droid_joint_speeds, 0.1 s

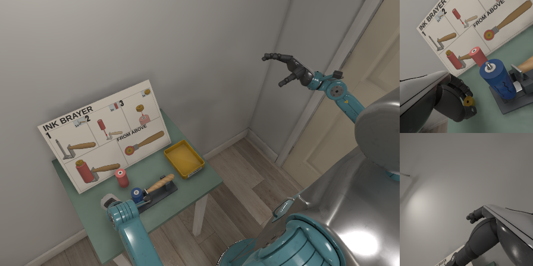R joints 6 39 1 127 -106 24 -121, 466 -191 419, 30 95 4, 93 -30 19, 96, tips 15 -12 123, 21 106 124, 4 106 125. L joints 13 40 -8 87 28 -57 22, 490 438 49, 0 -1 -100, -97 -24 1, 20, tips 15 -30 124, 24 -64 126, 6 -66 125. Torso joints 423. Base. Camera 77 450 976, 45 -40 -80, -60 -80 6

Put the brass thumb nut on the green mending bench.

[0.00, 0.00, 0.00, 0.00, 0.00, 0.00, 0.00, 0.00, 0.000, 0.000, 0.000, 0.000, 0.000, 0.000, 0.000, 0.000, 0.000, 0.03, -0.11, -0.06, -0.26, -0.06, 0.22, -0.06, 0.93, -0.009, 0.012, 0.001, 0.000, 0.000, 0.000, 0.000, 0.000, 0.000, 0.000, 0.000, 0.000, 0.00]
